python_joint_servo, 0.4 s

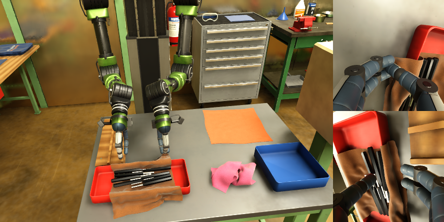R joints -22 10 96 -25 -44 -154, 657 -51 927, 44 2 -90, -90 -4 -44, 37, tips 0 -27 146, 12 27 147, -12 27 147. L joints -18 10 98 -27 -63 -145, 613 111 901, 21 3 -98, 95 24 21, 0, tips 0 3 144, 12 0 146, -12 -1 147. Torso joints 658. Base. Camera 1353 162 1560, -84 -4 -54, -3 100 -4
right.servo_j([-0.376, 0.179, 1.676, -0.442, -0.768, -2.680])
right.gripper.move(0.037)
right.move_thumb(0.000, -0.027, 0.146)
right.move_index(0.012, 0.027, 0.147)
right.move_middle(-0.012, 0.027, 0.147)
left.servo_j([-0.310, 0.171, 1.711, -0.474, -1.095, -2.536])
left.gripper.move(0.000)
left.move_thumb(0.000, 0.003, 0.144)
left.move_index(0.012, 0.000, 0.146)
left.move_middle(-0.012, -0.001, 0.147)
torso.move(0.658)
base.move(0.000, 0.000, 0.000)

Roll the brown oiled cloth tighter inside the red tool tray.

right.move_thumb(0.000, -0.028, 0.145)
left.servo_j([-0.294, 0.213, 1.732, -0.424, -1.130, -2.629])
left.move_thumb(0.000, -0.018, 0.132)
left.move_index(0.012, 0.017, 0.137)
left.move_middle(-0.012, 0.017, 0.137)
